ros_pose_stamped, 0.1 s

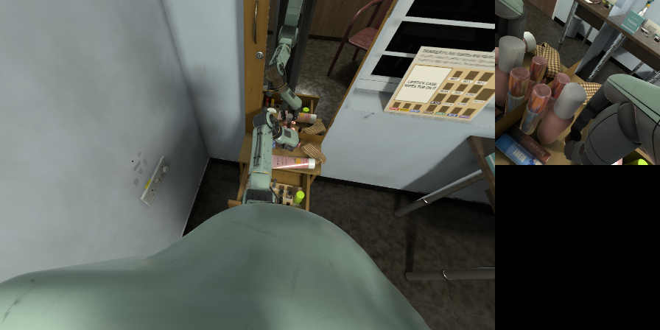R 719 -19 196, 14 4 -99, 23 -97 0, 4, tips 19 38 148, 21 72 150, 8 52 78, -13 50 69. Base. Camera 96 17 1005, 50 13 -86, 25 -97 0
pose: {position: {x: 0.7191, y: -0.0192, z: 0.1956}, orientation: {x: -0.991, y: -0.117, z: -0.069, w: 0.010}}
gripper: {position: 0.0044}
thumb: {thumb_x: 0.0190, thumb_y: 0.0384, thumb_z: 0.1481}
index: {index_x: 0.0212, index_y: 0.0718, index_z: 0.1501}
middle: {middle_x: 0.0081, middle_y: 0.0520, middle_z: 0.0782}
ring: {ring_x: -0.0133, ring_y: 0.0503, ring_z: 0.0692}
base: {forward: 0.0000, left: 0.0000, turn_left: 0.000}

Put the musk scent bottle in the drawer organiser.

pose: {position: {x: 0.7050, y: -0.0097, z: 0.2154}, orientation: {x: -0.988, y: -0.133, z: -0.078, w: 0.025}}
gripper: {position: 0.0000}
thumb: {thumb_x: 0.0208, thumb_y: 0.0495, thumb_z: 0.1450}
index: {index_x: 0.0227, index_y: 0.0606, index_z: 0.1467}
middle: {middle_x: 0.0081, middle_y: 0.0524, middle_z: 0.0770}
ring: {ring_x: -0.0133, ring_y: 0.0506, ring_z: 0.0683}
